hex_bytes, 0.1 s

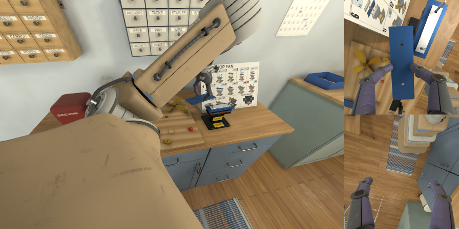R 327 266 -132, 0 100 0, -42 0 91, 126, tips 0 -74 146, 0 74 147. L 156 340 523, 9 99 9, 55 2 -83, 37, tips 0 27 146, 0 -27 146. Base. Head 65 42. Camera 521, 0 67 74, 100 0 0

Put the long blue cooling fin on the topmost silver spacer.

80080080080080080000080080080080080080092C8CB7C77D587990BD31800800800800800800800800800800800
